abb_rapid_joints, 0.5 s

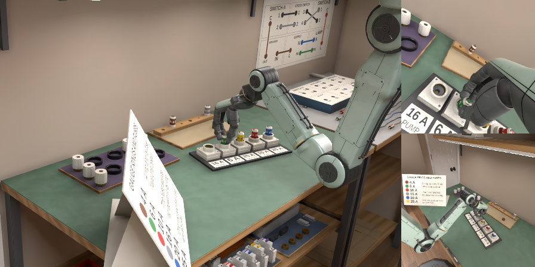R joints 16 6 121 -4 -90 5, 561 -132 71, 0 0 -100, 92 -39 0, 13, tips 19 38 149, 31 70 150, 8 71 150, -13 52 68. Torso joints 664. Base. Camera -130 1282 723, 45 -81 -38, -86 -51 8
MoveAbsJ [16.0,5.6,121.0,-4.0,-89.7,5.5], vmax, fine, tool0;
g_MoveTo 13.3;
Set_thumb [19.1,38.3,148.8];
Set_index [30.9,70.2,150.4];
Set_middle [7.7,71.2,150.2];
Set_ring [-13.4,52.1,67.6];
Set_torso [664.1];
Set_base [0.0,0.0,0.0];

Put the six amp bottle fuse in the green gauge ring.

MoveAbsJ [16.0,5.5,120.9,-4.0,-89.6,5.4], vmax, fine, tool0;
g_MoveTo 26.9;
Set_thumb [19.5,31.1,148.7];
Set_index [30.7,79.4,150.4];
Set_middle [7.7,79.5,150.2];
Set_ring [-13.4,51.2,70.6];
